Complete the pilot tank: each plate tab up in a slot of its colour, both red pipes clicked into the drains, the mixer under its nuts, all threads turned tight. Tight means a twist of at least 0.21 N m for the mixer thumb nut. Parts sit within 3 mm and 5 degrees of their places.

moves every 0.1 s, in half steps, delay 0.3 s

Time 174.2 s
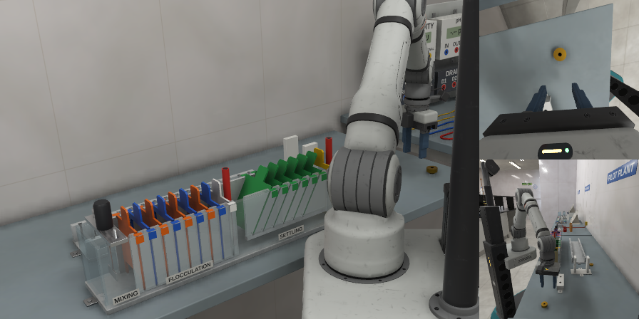C520 R612636617500600500545500411050e579527548

R554542521
R547536519501498499500
R533524513
hold
hold
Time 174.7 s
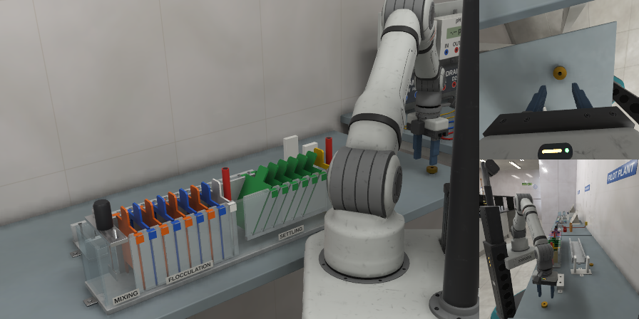C520 R623645622500600499545500411050e587538554

hold
hold
R500518500500502500500
R500532497500502500460
R500530497500500500460
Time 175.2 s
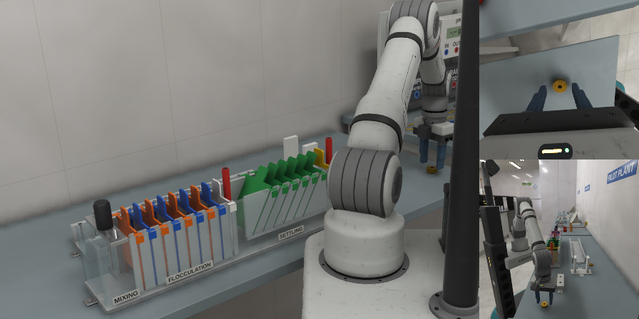C520 R626647623500600500546500411050e588539554

R499512499500500500460
R500500500500500500460
R499500501500500500461
R500500500
hold
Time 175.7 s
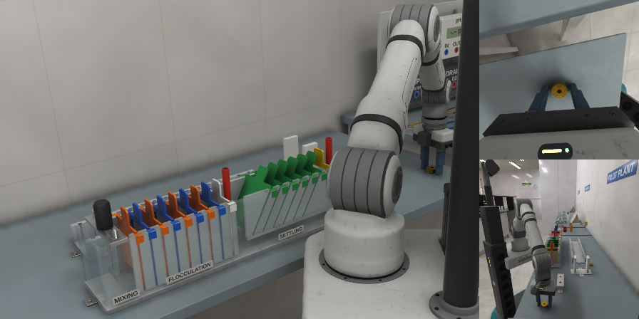C520 R626652622500600500545500411035e589542556

hold
R499494499
R494472497
R482444492
R456428478500496500500
R428426463500494500500
